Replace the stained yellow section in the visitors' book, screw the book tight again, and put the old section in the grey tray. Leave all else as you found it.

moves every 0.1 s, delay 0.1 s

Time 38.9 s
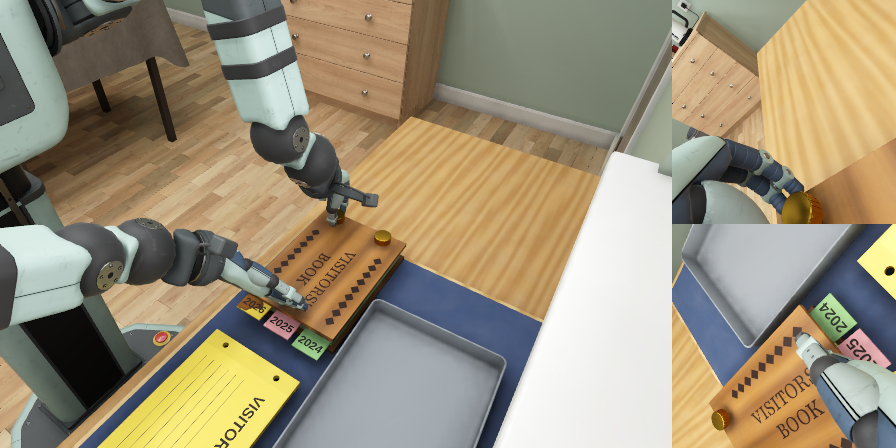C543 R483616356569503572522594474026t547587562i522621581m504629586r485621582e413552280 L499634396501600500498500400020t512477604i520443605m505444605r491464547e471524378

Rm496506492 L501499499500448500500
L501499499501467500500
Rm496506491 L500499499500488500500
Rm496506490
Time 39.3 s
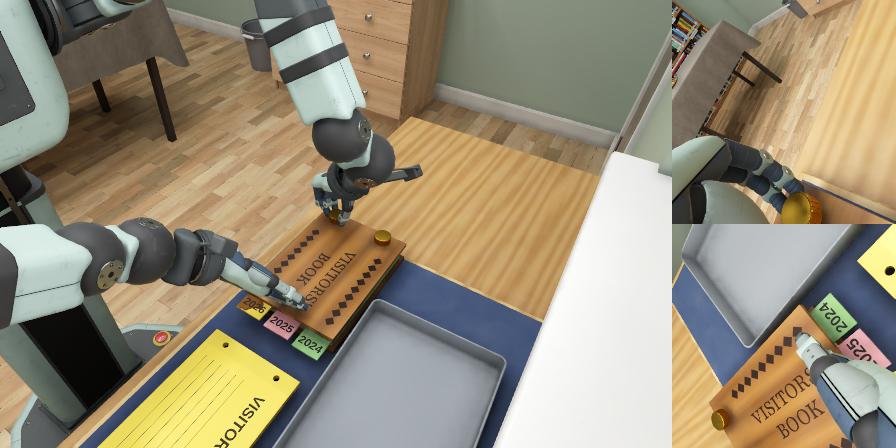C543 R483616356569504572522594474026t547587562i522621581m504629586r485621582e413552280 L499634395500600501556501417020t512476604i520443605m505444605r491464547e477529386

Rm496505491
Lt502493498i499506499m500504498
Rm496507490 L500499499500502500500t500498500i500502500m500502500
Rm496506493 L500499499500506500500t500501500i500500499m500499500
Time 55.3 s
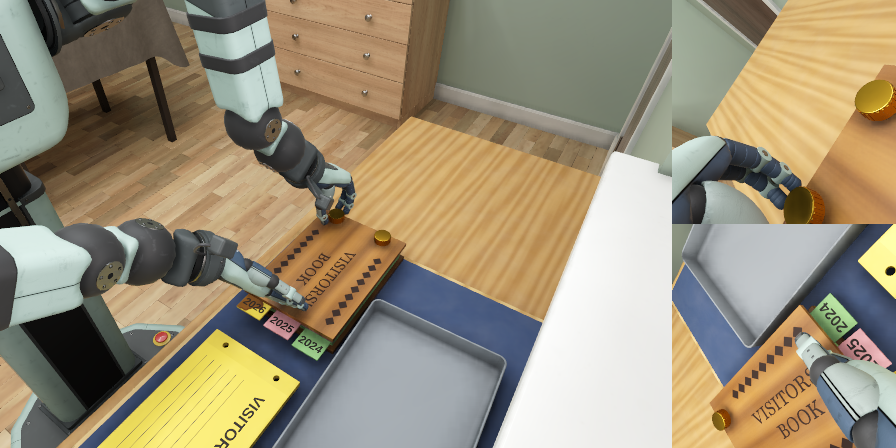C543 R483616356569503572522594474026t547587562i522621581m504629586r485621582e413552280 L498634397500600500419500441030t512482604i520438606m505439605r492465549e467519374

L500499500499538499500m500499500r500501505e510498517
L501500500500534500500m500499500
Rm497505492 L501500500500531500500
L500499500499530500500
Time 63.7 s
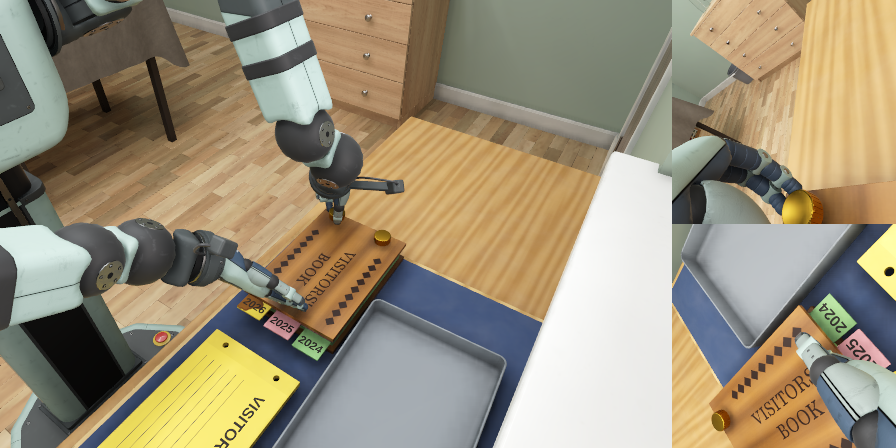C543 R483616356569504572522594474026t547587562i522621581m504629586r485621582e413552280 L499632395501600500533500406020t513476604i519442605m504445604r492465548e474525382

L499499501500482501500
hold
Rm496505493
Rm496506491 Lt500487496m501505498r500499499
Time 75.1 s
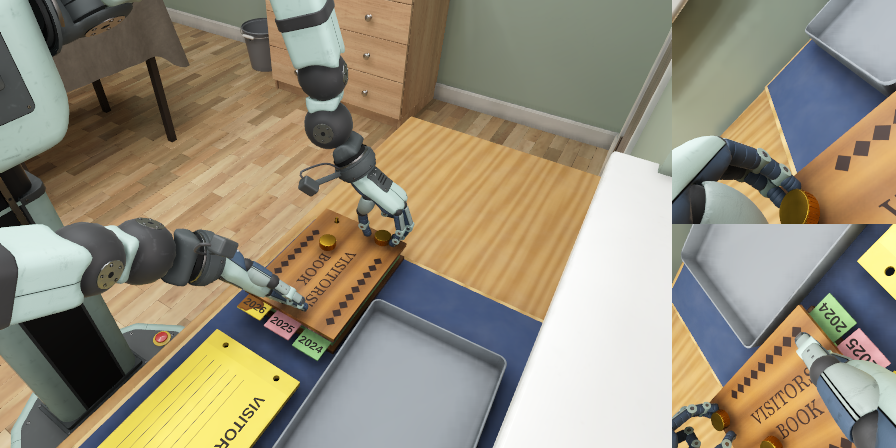C543 R483617356569504572522594474025t547587562i522621581m504628587r485621582e413552280 L517635385500600500407501536032t512483604i520439606m505438605r492466555e477519398

Rm496503496
Rm496506491 L500499500t500498500i500504500m500502500
Rm496507490 Lt500496500i500506500m500505500
L501499500t500496500i500506500
Rm496506490 L500499500500499500500t500496500i500500499m500505500
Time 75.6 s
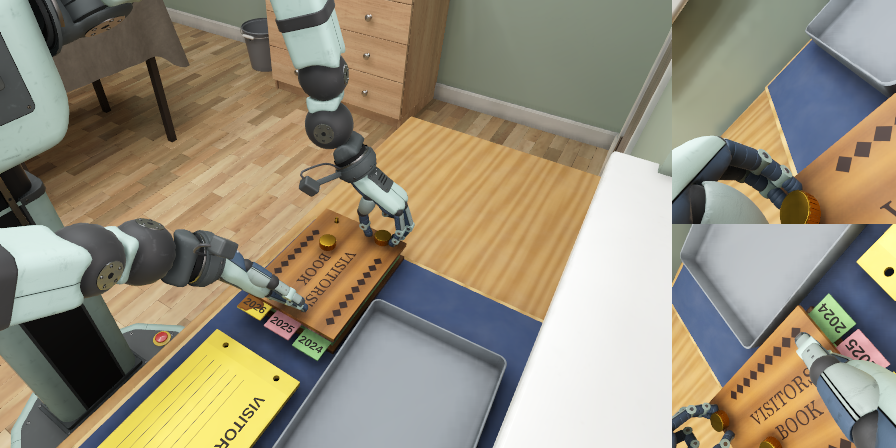C543 R483617356569504572522594474025t547587562i522621581m504629586r485621582e413552280 L518635385501600500407501536026t513480604i520441606m505441605r492466555e477519398

Rm496504494 Lt500497500i500499499
Rm496506490 Lt500497500m501500500
Rm497506489 L499499500500493500500i500504500m500502499
Rm497507489 L498499500500476501500t500495499i500506500m500504499r500500498
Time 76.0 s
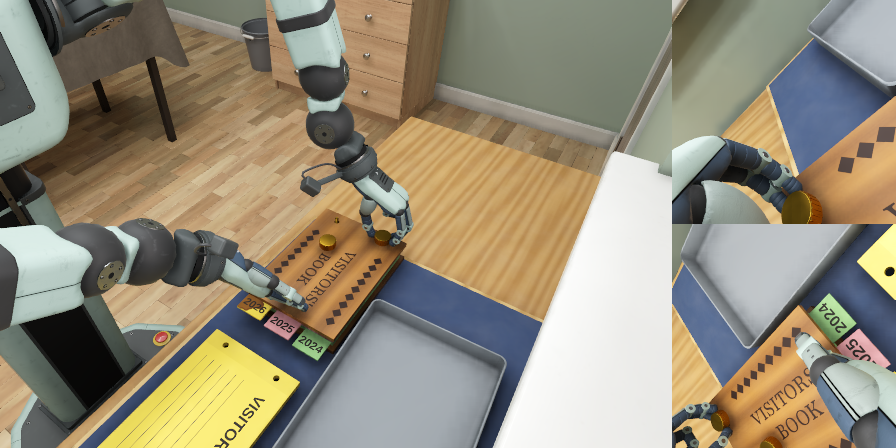C543 R483617356569504572522594474025t547587562i522621581m504628587r485621582e413552280 L518635385500600500406500534023t513478604i520441605m505443606r492466555e477519397

Rm496503493 L498499499501461501500t501494498i499506499m500505498
Rm496503493 L497500499501452500500t501493498i499506498r500500497
Rm496505490 L498499498501448500500t502492498i499507498m500505498
Rm497507489 L499499499501445500500t502491497r500500498
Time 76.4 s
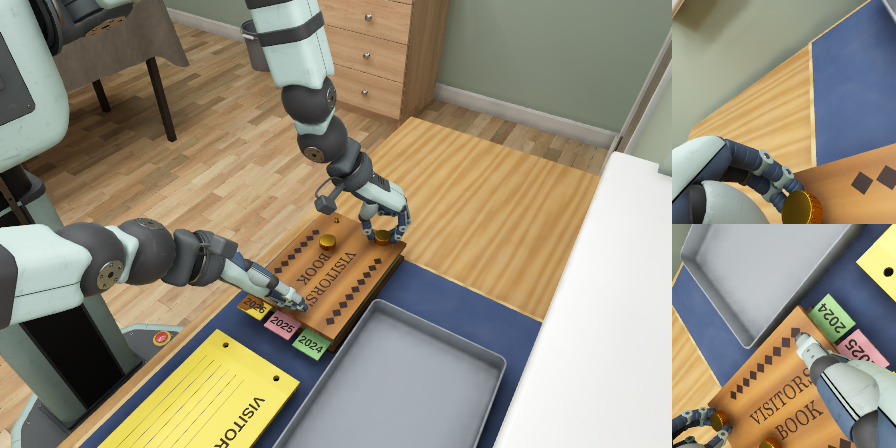C543 R483617356569504572522594474025t547587562i522621581m503628585r485621582e413552280 L518635384500600499403500476020t512477604i520443605m505444605r492466553e473521384

L499499499501444499500m500505498r500500498
Rm497506492 L499499498501443499500t503489497i499507498m500506498r500500498
L500498498501442500500i499507499r500500498
L500498498501443500500r500500498
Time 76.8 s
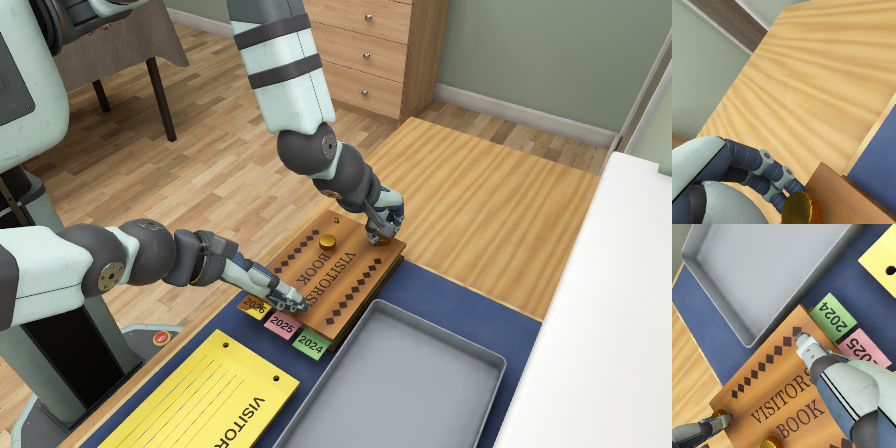C543 R483617356569503572522594474025t547587562i522621581m504629583r485621582e413553280 L517635384501600500452500412020t512477604i521444605m505445605r492466550e474531378

Rm496506493 L501499498501443500500
Rm496506494 L501499499500442500500
Re500501499 L502499500500444500500t504489497r500499499e500552493
Rm496506494 L502499499500461500500
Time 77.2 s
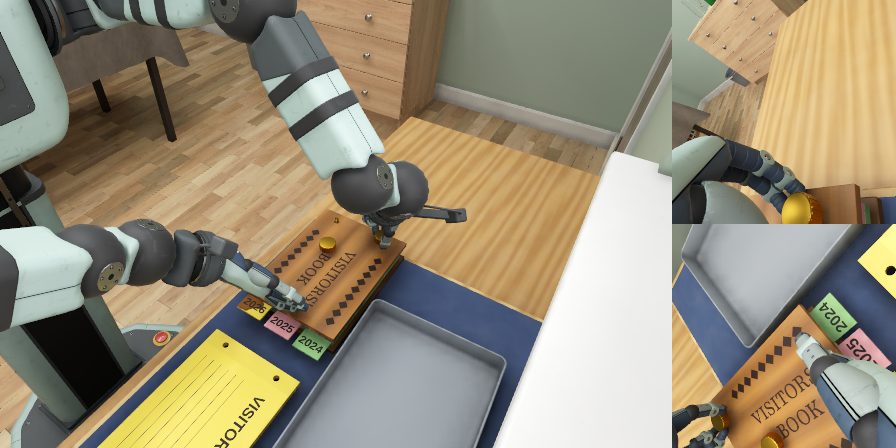C543 R483617356569503572522594474025t547587562i522621581m504629584r485621582e413553280 L518634383500600501534500406020t511477604i521444606m505445605r492466549e475549375

Rm496506494 L501498499500483500500
Rm496505494
Rm496505494 Lt504490498r500499499
Rm496505493 Lt503491498i498507498m500505498
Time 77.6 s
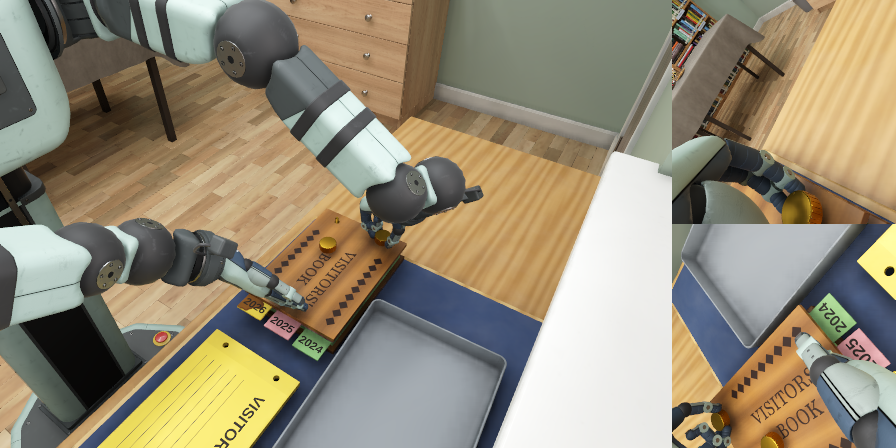C543 R483617356569504572522594474025t547587562i522621581m504629585r485621582e413552280 L518634383500600501557501418020t512476603i521443606m505444605r492465548e475554374

Lt501496499i499503499m500502499
Rm496505494 L501499500500503500500t499500500i501500500m500499500r500501501
Rm496503496 L500499501499519500500t500501500i501500500
Rm496506491 L499499502499541500500t500501500i500500499
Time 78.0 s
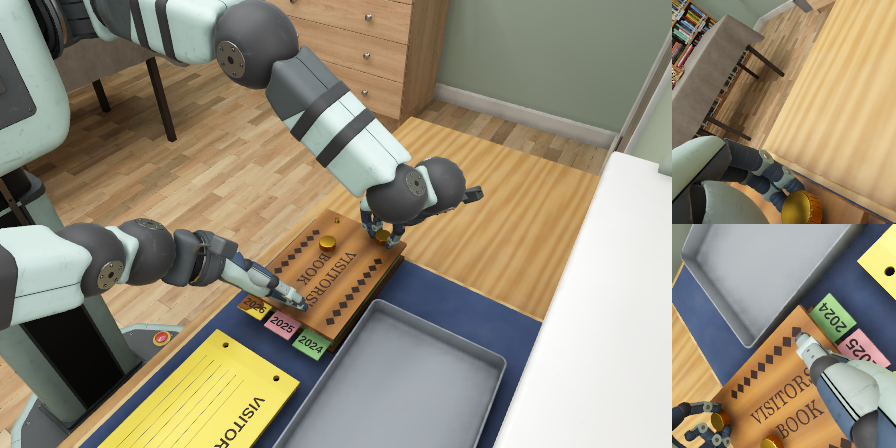C543 R483617356569504572522594474025t547587562i522621581m504628587r485621582e413552280 L518634383500600501554501416022t512477604i521442606m505443605r492465548e475551374

Rm496505493 L498498501499554500500t500501500i499499500m500499500
Rm497504494 L498498500499558500500t500502500i499498500m500498500
Rm497503495 L498499500499557499500t500504500i500497500m500496500
Rm497507490 L498500501500556499500t500503500
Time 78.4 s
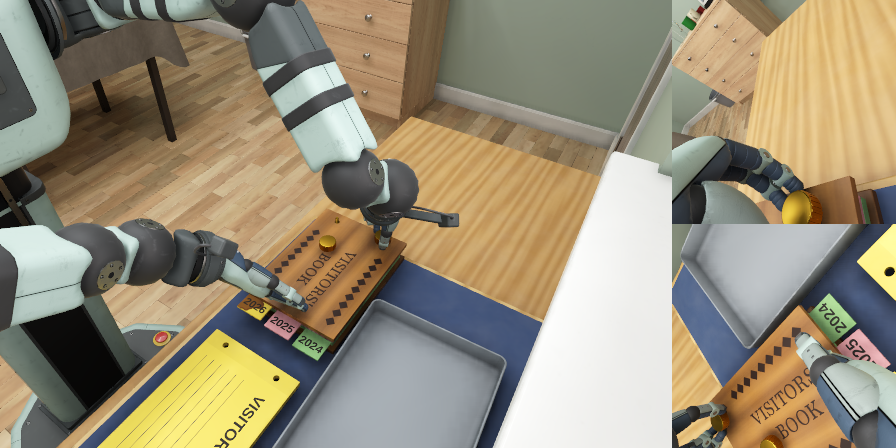C543 R483617356569504572522594474025t547587562i522621581m504628587r485621582e413552280 L518634383500600500479500402026t512479604i521440606m505441605r492465548e474532378

L499500502500557500500t500501500m500499500
Rm496507489 L499500502499557500500i500498500r500500502
Rm496506489 L499499502499555500500t500501501i499499500m500499500r500501504
Rm496504493 L500499502499553500500i499500500m500499500r500501505e505485523
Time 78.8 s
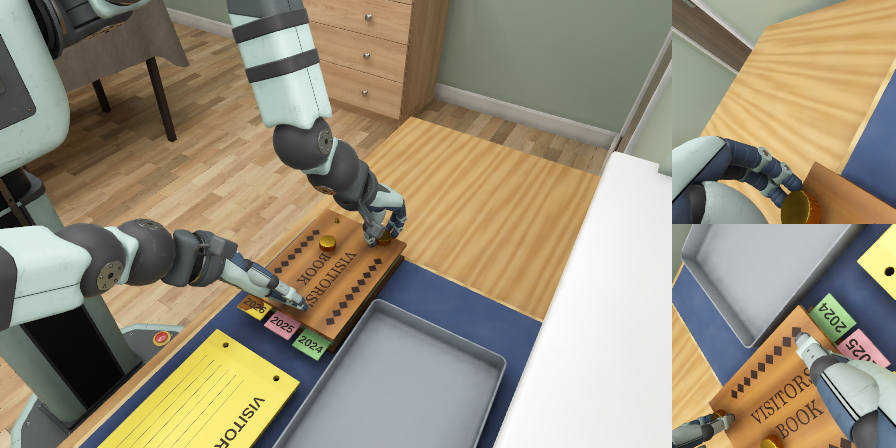C543 R483616356569503572522594474026t547587562i522621581m504629586r485621582e413552280 L517634384500600500413500450030t512481604i521437606m505439605r492465549e473522384

Rm496506490 L501499501499550499500t500502501r500500505
Rm497503493 L501499500499547499500t500501500i500501500r500500503
Rm497506489 L501499500499543499500r500500502
L501499501499527499500
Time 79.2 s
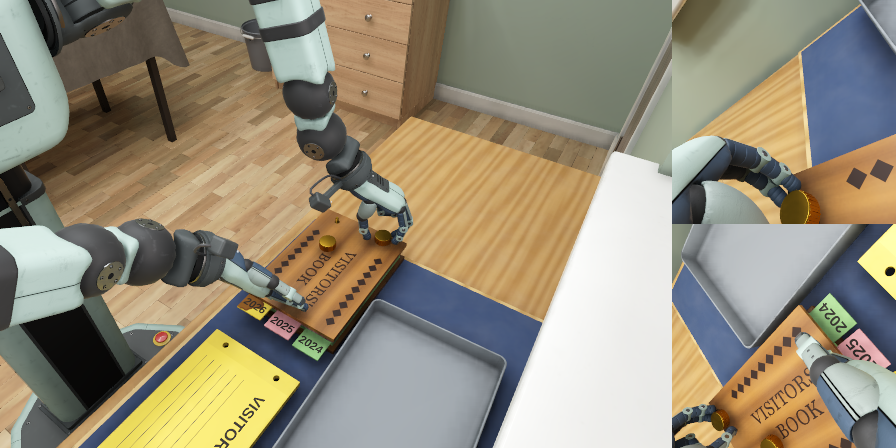C543 R483617356569504572522594474025t547587562i522621581m504628586r485621582e413552280 L517634384500600500402500520032t512483605i520438606m505438605r492466555e477519398

Rm497506490
Rm496506491 L500499499500502500500
hold
Rm496506493
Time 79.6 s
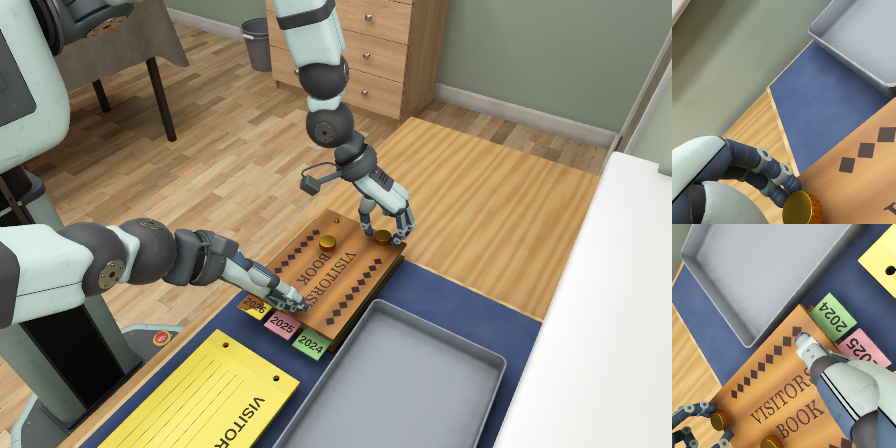C543 R483617356569504572522594474025t547587562i522621581m504628583r485621582e413552280 L518634384501600500407501536032t512483604i520438606m505438605r492466555e477519400

hold
hold
Rm496506494 L498500500t500498500i500503500m500502500
L498501501t500495500i500506500m500505500
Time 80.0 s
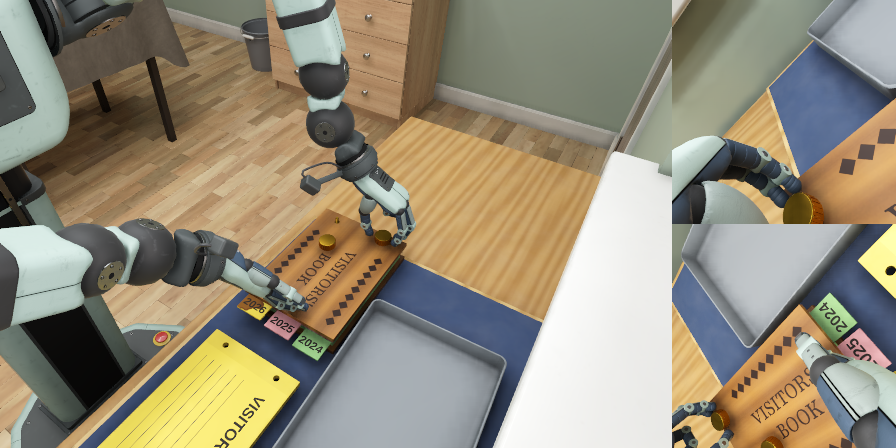C543 R483617356569504572522594474025t547587562i522621581m504629584r485621582e413552280 L518634384501600499407501536030t512482604i520440606m505439605r492466555e477519400

Rm496506494 L499501501500499501500i500506500m500505500
Rm496505494 Lt500495500i500501500m500505500
Lt500499499i499503499m500501499
Rm497505494 L498500500501497500500t501495499i499505499m500502499r500500499
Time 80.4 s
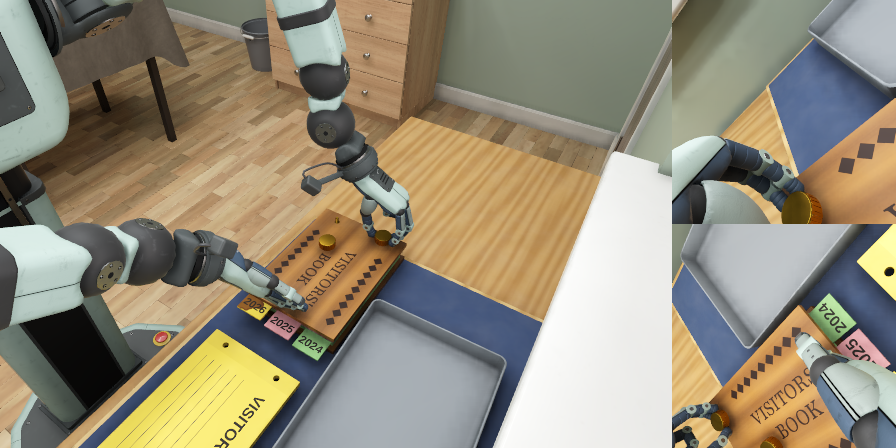C543 R483617356569504572522594474025t547587562i522621581m504629585r485621582e413552280 L518635384500600499406500535023t512478604i520442606m505443605r492466555e478519400

L498500500501481500500t501493498i499506498m500503498r500500497
L497500500501464500500m500504499
L497500500501454500500t501492498i499507498r500500498
L498499499501450500500t501492498m500505499r500500498
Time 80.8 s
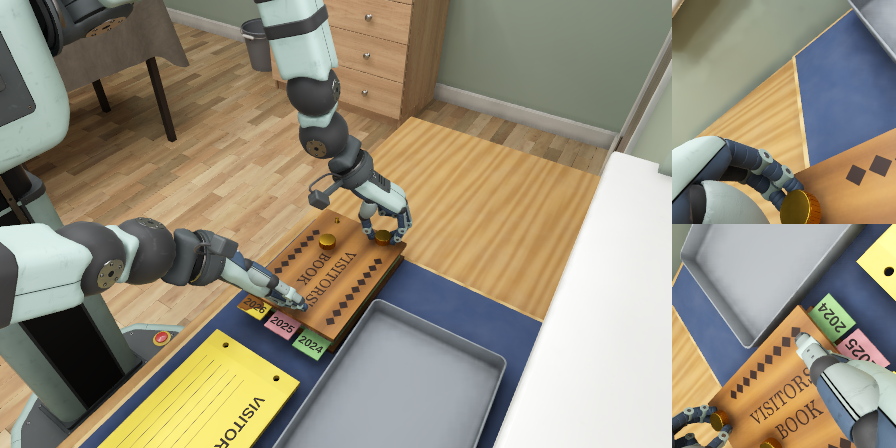C543 R483617356569504572522594474025t547587562i522621581m504629586r485621582e413552280 L517635384499600500400499491020t512476604i520442605m505443605r492466552e475520390

Rm496506493 L498499499501446499500t501492498i499508498m500505498r500500498
L499499499501444499500r500500498
L499499499501443499500r500500498
Rm496504495 L499499499501443500500t501491498r500500498
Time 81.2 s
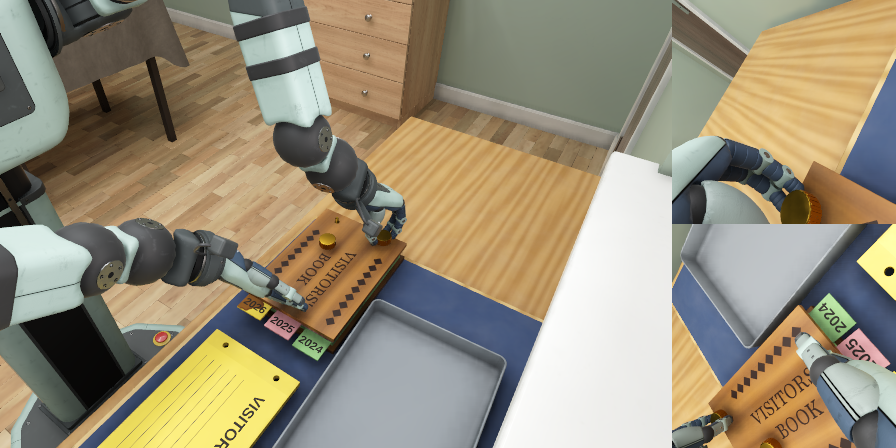C543 R483616356569504572522594474025t547587562i522621581m504629586r485621582e413552280 L517635384500600500438500422020t512476604i521443605m506444604r492466550e473527380

L499499499501443500500t502492498i498506499m499503499r500499498
L500499499501443500500t502490498m499504499
Rm496505493 L500499500501443500500i499507499r500499499
L500499501500445500500r500499499
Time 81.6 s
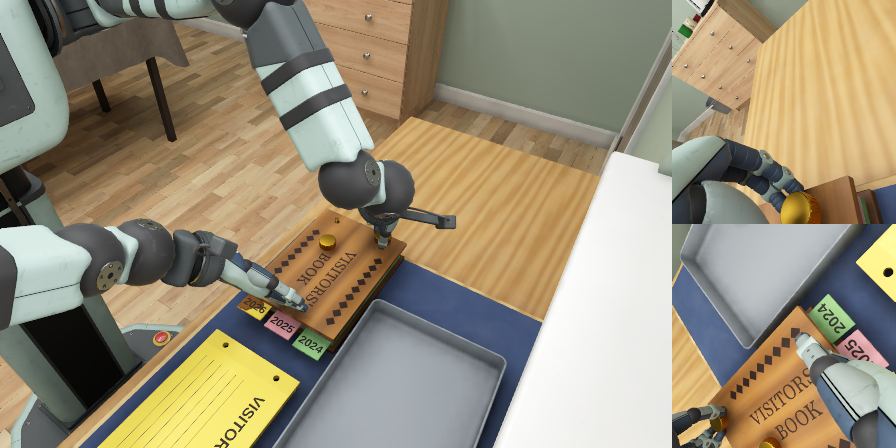C543 R483617356569504572522594474025t547587562i522621581m504628587r485621582e413552280 L518634383500600501517501402020t512477604i520443605m505444605r492465548e475543376

Rm496506492 L500499499500454500500
Rm496507490 L499499499500476500500
hold
L499499500499499500500
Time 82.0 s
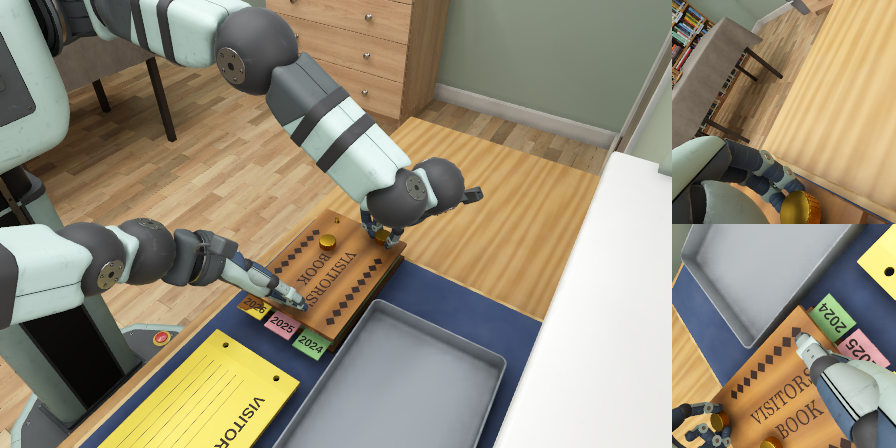C543 R483616356569504572522594474026t547587562i522621581m504629586r485621582e413552280 L518634383500600501556501417020t511476604i521443606m505444605r492464547e475555374

Rm496506490 L499499500t503494498i498505498m501502499r500499499
Rm496506491
Rm497506490 L499499500500501500500t501497499i499503499m500502499
Rm497506491 Lt500499500i501501500m499501500r500501501
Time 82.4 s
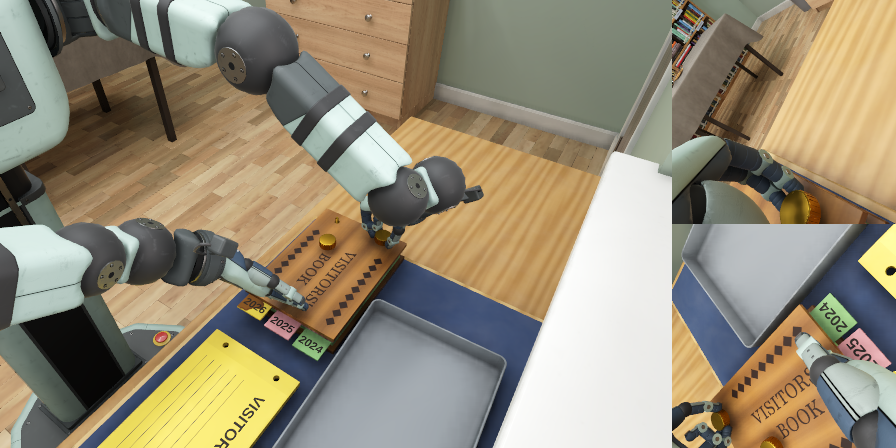C543 R483616356569503572522594474026t547587562i522621581m504629586r485621582e413552280 L518635383500600500556500417021t512476604i520442605m505443605r492464546e475555374

Rm496506490 L499498501500509500500t499500500i501500500m499500500
Rm496506491 L498499502500528500500t500501500e501474503
Rm496506489 L498499501500545500500t500501500i500499500m500499500
Rm497506490 L497498500500553500500t500501500
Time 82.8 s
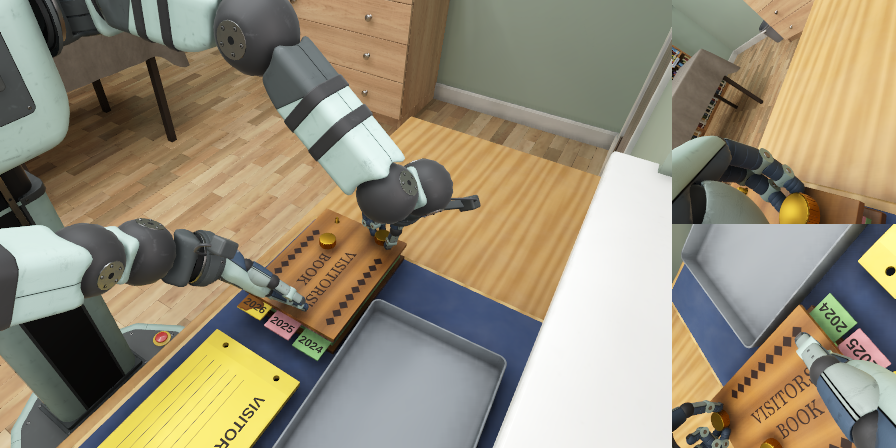C543 R483616356569503572522594474025t547587562i522621581m503629586r485621582e413552280 L518634383499600500523501403024t512478604i521442606m504442605r492465548e476545376

Rm497506489 L497498500499556499500t499504500i500496500m500496500
Rm497506490 L498499501499557499500m500496500
Rm496506488 L498500501499557500500t500503500m500498500r500501502
Rm496505489 L498500502500556500500t501502500i499499500r500501504
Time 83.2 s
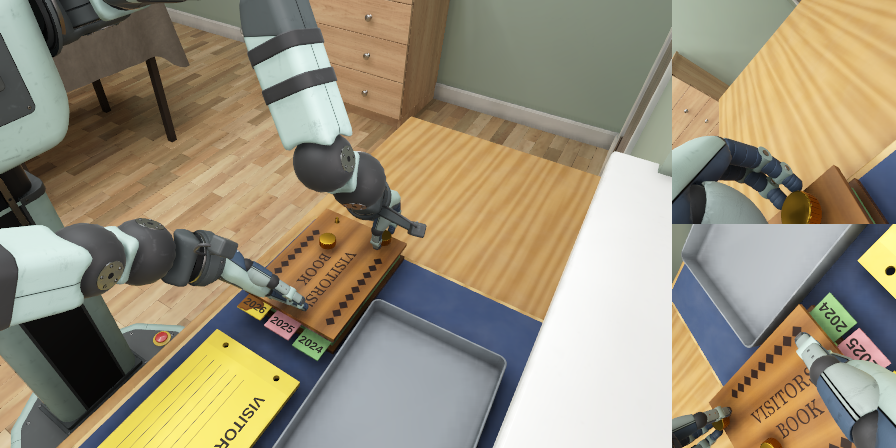C543 R483616356569503572522594474026t547587562i522621581m504629586r485621582e413552280 L517634383500600500443500418031t511482604i521438606m504438605r492465548e475528381

Rm496506487 L499500502500556500500i499500500m501500500r500501505e498478514
Rm497508486 L500500502499554500500r500501505
Rm497506492 L500499502499552499500
L500499501499549499500r500500502
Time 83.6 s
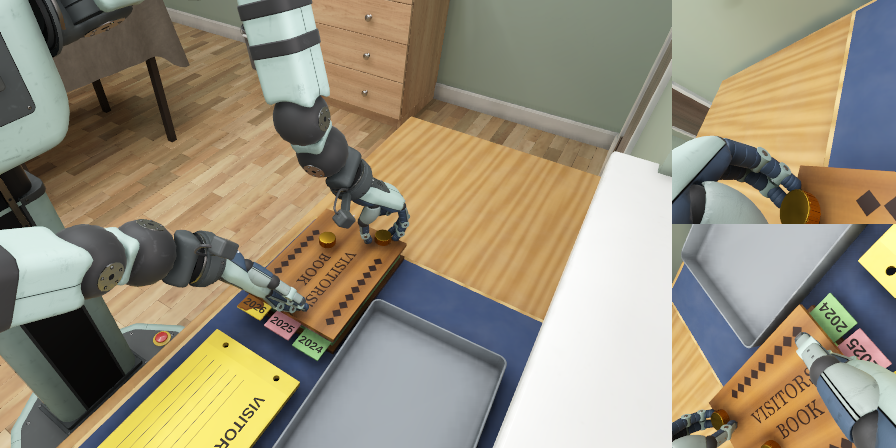C543 R483617356569503572522594474025t547587562i522621581m504629581r485621582e413552280 L517635384500600500401500484032t512483604i520438606m505439605r492466554e475520390

Rm497506495 L501499500499547500500
L502498500499537499500i500501500r500500501
Rm496506495 L501498500499520499500
hold
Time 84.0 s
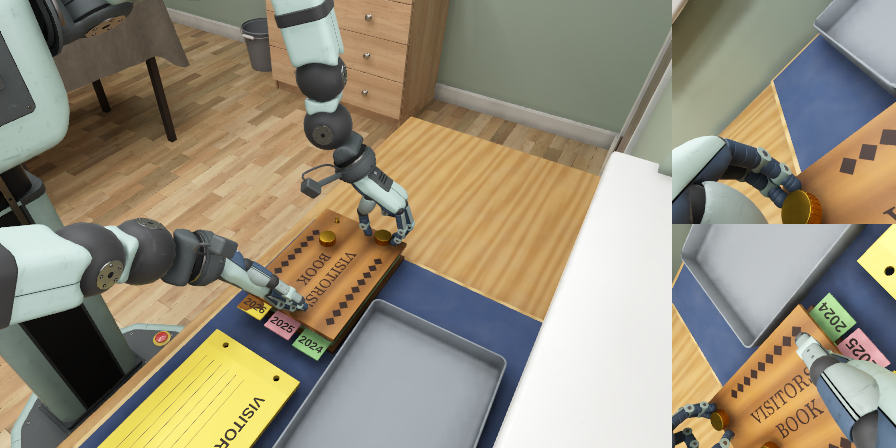C543 R483616356569504572522594474026t547587562i522621581m504629583r485621582e413552280 L518634385500600500406501535031t512483604i520438606m505439605r492466555e478519403

Rm496505494 L500500499
Rm496506492
Rm496506492
Rm497506493
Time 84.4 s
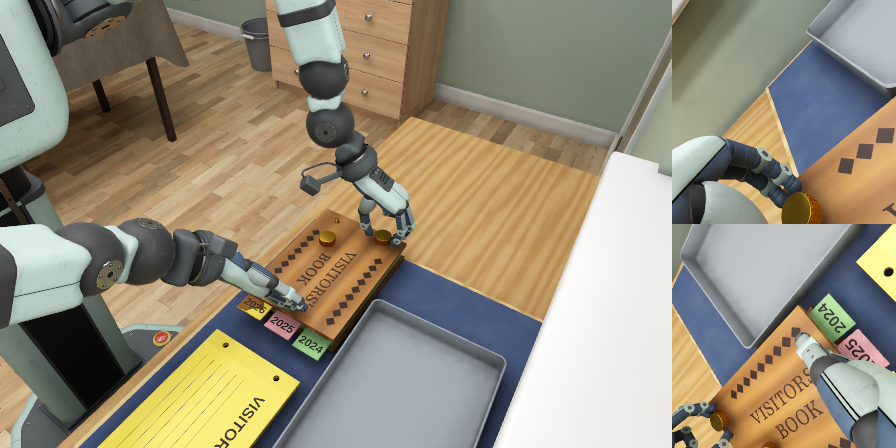C543 R483616356569504572522594474026t547587562i522621581m504629585r485621582e413552280 L518634384500600500407500536031t512483604i520439606m505439605r492466555e478519403

Rm496504494 Lt500500501i500502500m500501500
Rm496505494 Lt500496500i500506500m500505500
L499500500
Rm496505494 L499500501500499500500t500495500i500503500m500505500
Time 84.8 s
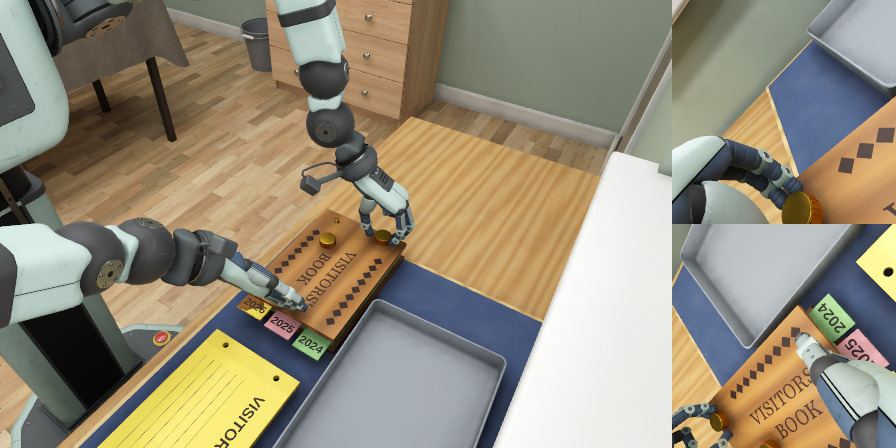C543 R483617356569504572522594474026t547587562i522621581m504629586r485621582e413552280 L518634384500600500407500536025t512480604i520442606m505442605r492466555e478519403

Lt500496500i499500499m500504500
Rm496506492 Lt500499500i499503499m500501500
L499500500500498500500t501497499i499505499m500503499
L498500500500483500500t501492498i499508499m500505498r500500498
